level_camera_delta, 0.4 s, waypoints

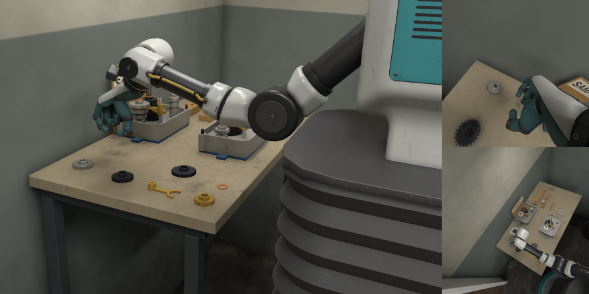R -239 391 1063, -2 100 -7, -84 2 54, 18, tips 17 24 107, 17 70 108, 7 44 74, -10 40 66, -22 39 60. Base. Camera 1261, 1 36 93, 100 -4 0

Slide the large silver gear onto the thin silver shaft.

R433535476498481503499t499500500i500500500m500500500r500500500l500500500 B500500500
